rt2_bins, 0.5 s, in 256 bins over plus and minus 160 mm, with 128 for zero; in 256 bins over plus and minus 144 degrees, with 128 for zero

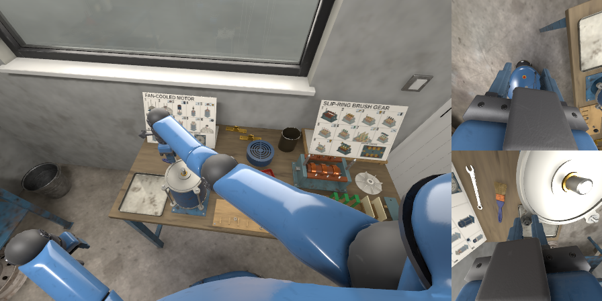R 632 100 259, 0 1 -100, -98 18 1, 21. L 333 443 224, 13 12 -98, 67 -75 0, 58. Base. Head -13 53. Camera 103 -16 953, 59 -13 -80, -22 -98 0

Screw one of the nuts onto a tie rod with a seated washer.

0 128 128 128 127 128 184 198 128 128 128 128 128 128 99 128 128 128 128 128
